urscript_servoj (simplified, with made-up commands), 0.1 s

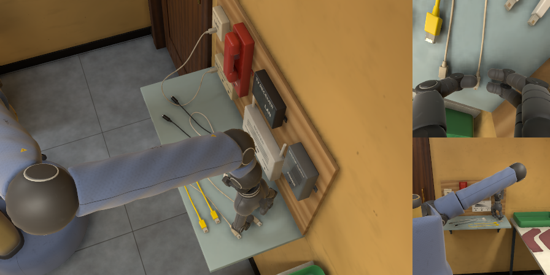R joints 30 117 -56 99 -57 13 86, 377 -957 10, 10 -13 -99, 99 0 11, 18, tips 0 -19 154, 15 21 160, -15 21 160. Torso joints 567. Base. Camera -102 -1177 1238, 41 34 -85, 64 -77 0
servoj([0.5299, 2.0490, -0.9744, 1.7206, -1.0031, 0.2258, 1.5044])
rq_move(226)
set_thumb([0.000, -0.019, 0.154])
set_index([0.015, 0.021, 0.160])
set_middle([-0.015, 0.021, 0.160])
set_torso([0.567])
set_base([0.000, 0.000, 0.0000])

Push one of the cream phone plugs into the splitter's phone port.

servoj([0.5345, 2.0435, -0.9900, 1.7207, -0.9885, 0.2199, 1.5049])
rq_move(213)
set_thumb([0.000, -0.026, 0.161])
set_index([0.015, 0.022, 0.161])
set_base([0.000, 0.000, -0.0002])
